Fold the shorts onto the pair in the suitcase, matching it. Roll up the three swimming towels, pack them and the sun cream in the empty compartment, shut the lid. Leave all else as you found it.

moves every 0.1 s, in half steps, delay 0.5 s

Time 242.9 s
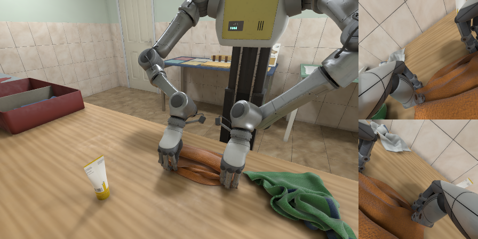C527 R493614380499600499457499410004t516534635i527552635m507556635r488552632e467537480 L538613361499600499543501590004t516467635i525447635m507446636r489448632e613505365

Rt507547476 Lt506456477
Rt507547476 Lt506456477
Rt507547476 Lt506456477
Rt507547476m499484492 Lt506456477
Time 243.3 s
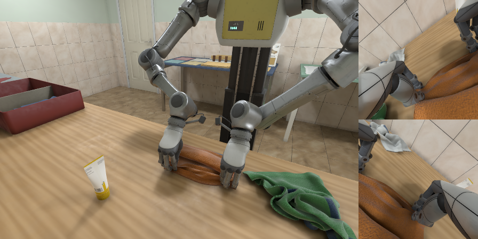C527 R494614380499600499457499410003t516535635i525552635m506556636r488553632e467537480 L538614361499600499543501590000t516462634i526448635m510444635r489448632e613505365

Rt507547476 Lt506456477m500514493
Rt507547476 Lt506457477
Rt507548476 Lt506457477
Rt507548476 Lt506457477
Rt507548476 Lt506457477
Rt507548476 Lt506457477
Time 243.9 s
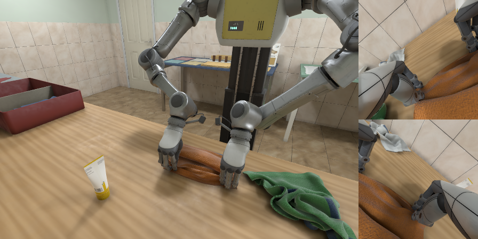C527 R493614380499600499457499410002t516535635i526552635m506555636r488552632e467537480 L538614361499600499543501590000t517461634i526447635m506445635r489448632e613505365

Rt507548475 Lt506457477
Rt507548475 Lt506457477
Rt507548475 Lt506457477
Rt507548475 Lt506457477
Rt507548475 Lt506457477
Rt507548475 Lt506457477
Rt507548475 Lt506457477
Rt507548475 Lt506457477
Rt507548475 Lt506457477
Rt507548475 Lt506457477
Rt507548475 Lt506457477
Rt507548475 Lt506457477
Rt507548475 Lt506457477
Rt507548475 Lt506457477
Rt507548475 Lt506457477
Rt507548475 Lt506457477
Rt507548475 Lt506457477
Rt507548475 Lt506457477
Rt507548475 Lt506457477
Rt507548475 Lt506457477
R501504502t507548475 L502502499t506457477
R501496502t507548475 L502494499t506457477
R499484503t507548475 L502482499t506457477
R499466503t507548475 L499464498t506457477
R499450503t507548475e479476495 L499450498t506457477e499462485
R499438503499502498500t507547475e474470492 L499436498500502500500t506457477
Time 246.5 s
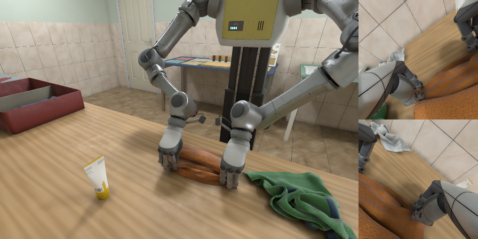C527 R494613380499600499457499410002t516536635i526553635m506555636r488552632e467537480 L538614361499600499543501590000t517461634i526447635m503447635r489449631e613505365

R498428501t507547475e475468490 L497428497t506457477
R497426499502502499500t507547475e477468489 L495426493501502497500t506457477
R497426499t507547475e478466486 L494426494t506457477
R496426499t507547476e479466488 L494426494502502499500t506457477
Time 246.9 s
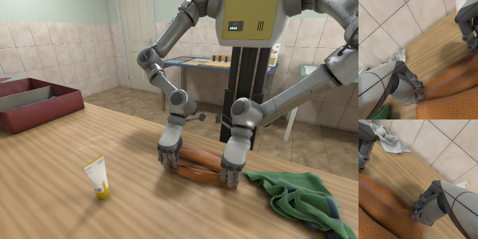C527 R493610380499600499457499410002t516536635i526553635m506556637r488552632e465536480 L537610360499600499543501590000t517461634i526447635m503447635r489449631e614503364

R496424499500502500500t507547476e481466488 L494426494t506457477
R495424498t507547475e482466485 L495426491500502500500t506457477
R495426498503502501500t507547475m499483491e484464484 L493426492t506457477
R493426498503504501500t507547476e485462482 L493426492499502498500t506457477
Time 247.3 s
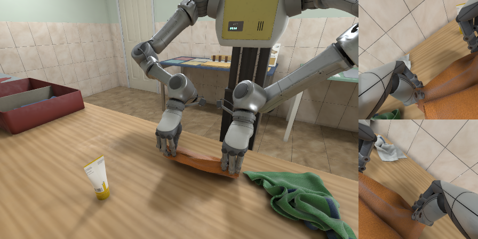C527 R493595380500600499456499410002t516536635i526553635m506556637r488552632e459529479 L537595359500600499544501590000t517461634i526447635m503447635r489449631e615490360

R493424498500504500500t507547476e484462484 L490424491499504498500t506457477
R492422494t507548475e484462484 L490422491500504500500t506457477
R490422495500502500500t507548475e486460484 L488422491t506457477
R490422495502504499500t507548475e488458483 L488422489500504500500t506457477
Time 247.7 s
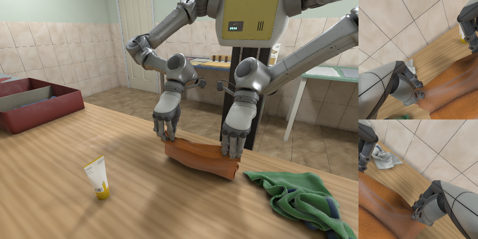C527 R492579379500600499455499411002t516536635i526553635m506556637r488552632e455522478 L535579357500600500545500589000t517461634i526447635m503447635r489449631e616477357

R487420492t507548475e489456481 L485422488t506457477
R486422490500502500500t507548475e490458482 L485426486502502499500t506457477
R486426490t507548475e491458482 L485428486502504499500t506457477
R485428488501502502500t507548475e493458481 L484428484t506457477
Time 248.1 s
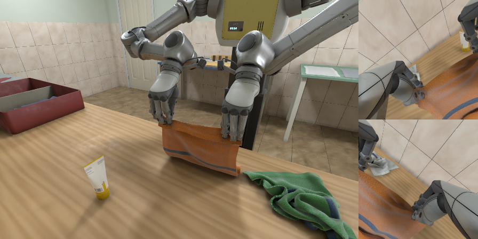C527 R490562378500600499453500412002t516536635i526552635m509556637r488552632e451514475 L533562355500600500547500588000t517461634i526447635m503447635r489449631e618464357

R485430486501504502500t507548475e496458478 L483430483497502499500t506457477
R486436484t507548475 L483436481497502499500t506457477
R485440482498502501500t507548475 L482442479498504501500t506457477
R481446477496502501500t507548475 L480444473t506457477
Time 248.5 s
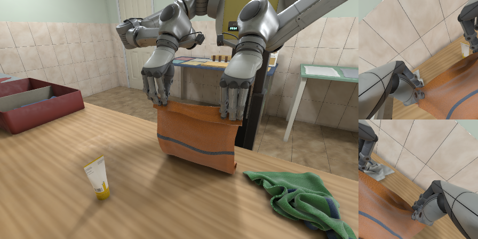C527 R487546376501600500451500413002t516536635i526553635m509556637r488552632e448504472 L529546352500600500549500587000t517461634i526447635m503447635r489449631e619451358

R479448471497500503500t507548475 L478446468496500501500t506457477
R475450464497500503500t507548475 L474450463495500504500t506457477
R470452458495500504500t507548475 L470452458493500505500t506457477e479486507
R468454452493500505500t507548475m496482490 L468456452t506457477e473488507
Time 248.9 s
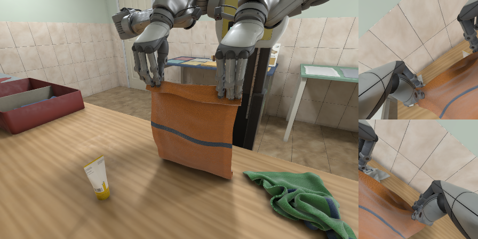C527 R483531373500600500449500414002t516536635i526553635m509556637r488552632e446495468 L525531348500600500551500586000t517461634i526447635m503447635r489449631e619440361

R465458449492500503500t507548475 L467458448494500502500t506457477e470496506
R468466452494500502500t507548475 L471464453495500504500t506457477e472500506
R473472461495500504500t507548475 L475472460495500504500t506457477
R481480471t507547475 L483478470t506457477
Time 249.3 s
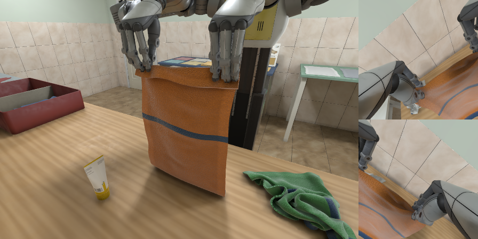C527 R479521367499600498448498414002t516536635i526553635m509556637r488552632e447489464 L521521342499600498552502586000t517461634i526447635m503447635r489449631e618435363

R488484479t507547475 L489484481496500501500t506457477
R495492491t507547475 L495490491t506457477
R500496500498500501500t507547475 Lt506457477
Rt507547475 Lt506457477
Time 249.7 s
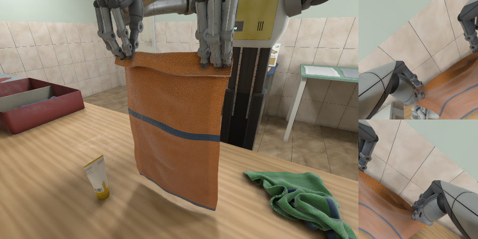C527 R470511354497600495448494415002t516536635i526553635m508556637r488552632e449483459 L512511329497600495552506585000t517460634i526447636m503447635r489449631e612432364

Rt507547475 Lt506457477
Rt507547475 Lt506457477
Rt507547475 Lt506457477
Rt507547475 Lt506457477
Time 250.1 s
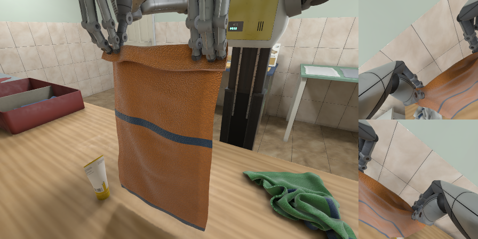C527 R467508349496600493448492415002t516536635i526553635m508556637r488552632e451481456 L509508324496600493551508585000t517460634i526447636m503447635r489449631e610432365

Rt507547475 Lt506457477
Rt507547475 Lt506457477
Rt507547475 Lt506457477
Rt507547475 Lt506457477
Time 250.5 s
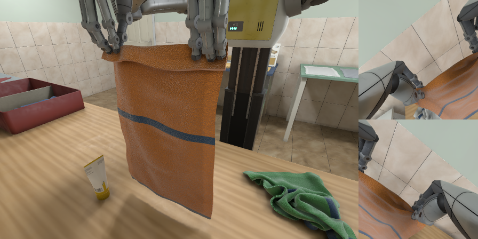C527 R467508349496600493449492415002t516536635i526553635m508556637r488552632e451481456 L509508324496600492551509585000t517460634i526447636m503447635r489449631e610433365

Rt507547475 Lt506457477
Rt507547475 Lt506457477
Rt507547475 Lt506457477
Rt507547475 Lt506457477
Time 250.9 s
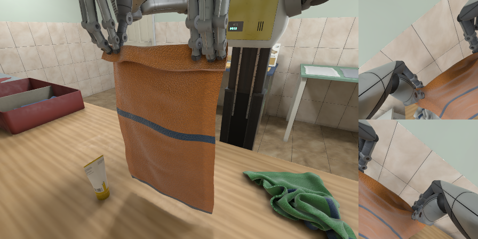C527 R467508349496600493449492415002t516536635i526553635m508556637r488552632e451481456 L509508324496600492551509585000t517460634i526447636m503447635r489449631e610433365

Rt507547475 Lt506457477
Rt507547475 Lt506457477
Rt507547475 Lt506457477
Rt507547475 Lt506457477
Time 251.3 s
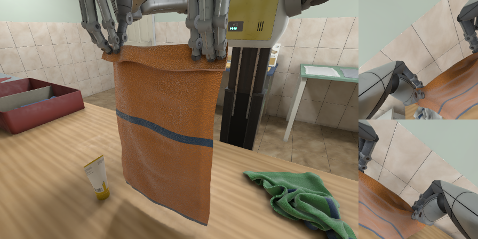C527 R467508349496600493449492415002t516536635i526553635m508556637r488552632e451481456 L509508324496600492551509585000t517460634i526447636m503447635r489449631e610433365

Rt507547475 Lt506457477
Rt507547475 Lt506457477
Rt507547475 Lt506457477
Rt507547475 Lt506457477
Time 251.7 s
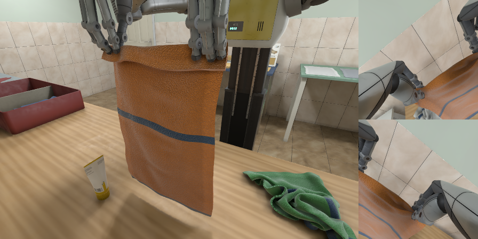C527 R467508349496600493449492415002t516536635i526553635m508556637r488552632e451481456 L509508324496600492551509585000t517460634i526447636m503447635r489449631e610433365

Rt507547475 Lt506457477
Rt507547475 Lt506457477
Rt507547475 Lt506457477
Rt507547475 Lt506457477
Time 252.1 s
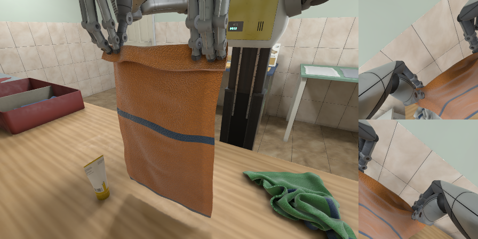C527 R467508349496600493449492415002t516536635i526553635m508556637r488552632e451481456 L509508324496600492551509585000t517460634i526447636m503447635r489449631e610433365

Rt507547475 Lt506457477
Rt507547475 Lt506457477
Rt507547475 Lt506457477
Rt507547475 Lt506457477
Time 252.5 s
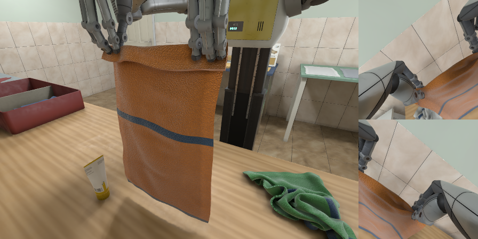C527 R467508349496600493449492415002t516536635i526553635m508556637r488552632e451481456 L509508324496600492551509585000t517460634i526447636m503447635r489449631e610433365

Rt507547475 Lt506457477
Rt507547475 Lt506457477
Rt507547475 Lt506457477
Rt507547475 Lt506457477
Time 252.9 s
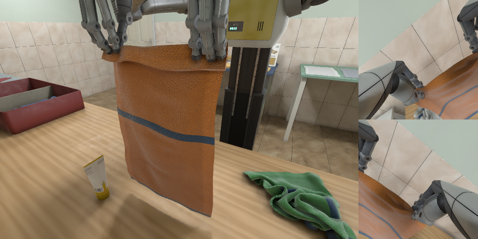C527 R467508349496600493449492415002t516536635i526553635m508556637r488552632e451481456 L509508324496600492551509585000t517460634i526447636m503447635r489449631e610433365

Rt507547475 Lt506457477
Rt507547475 Lt506457477
Rt507547475 Lt506457477
R499498498t507547475 L499498498t506457477
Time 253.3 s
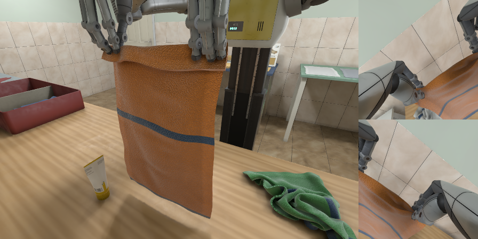C527 R467508349496600493449492415002t516536635i526553635m508556637r488552632e451481456 L509508324496600492551509585000t517460634i526447636m503447635r489449631e610433365

R495498491498500501500t507547475 L495498491t506457477
R490500482496500501500t507547475 L490500482499500503500t506457477
R484500474495500504500t507547475 L486502473495500504500t506457477
R480504467495500504500t507547475e514494480 L482504466494500502500t506457477
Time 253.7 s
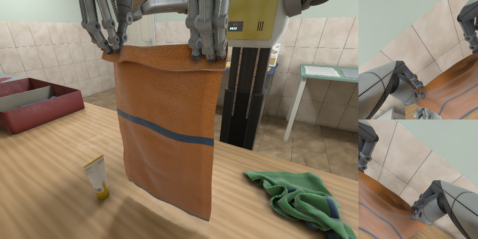C527 R467508349496600493449492415002t516536635i526553635m508556637r488552632e451481456 L509508324496600492551509585000t517460634i526447636m503447635r489449631e610433365

R476508462494500502500t507547475e517498477 L478508461495500504500t506457477
R479518465494500502500t507547475 L479518465495500504500t506457477
R486534477t507547475 L488534477t506457477
R497542497t507547475 L499542496t506457477e482532496
